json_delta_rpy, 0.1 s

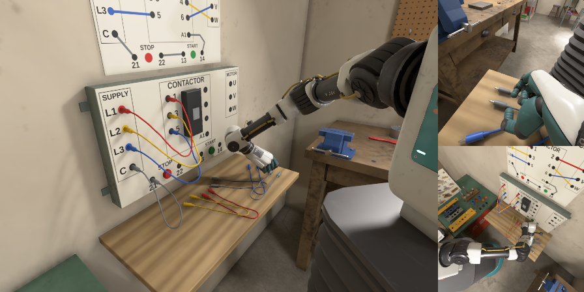R 35 -656 41, -35 -35 -87, -71 71 0, 11, tips 17 28 106, 18 65 108, 6 44 74, -10 40 66, -21 39 60. Base. Camera 386 203 549, -14 -90 -41, -99 17 -2

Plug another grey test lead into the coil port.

{"arm": {"position": {"x": -1.7, "y": -1.5, "z": -3.9}, "rotation": {"roll": -0.3, "pitch": -0.1, "yaw": 0.2}}}
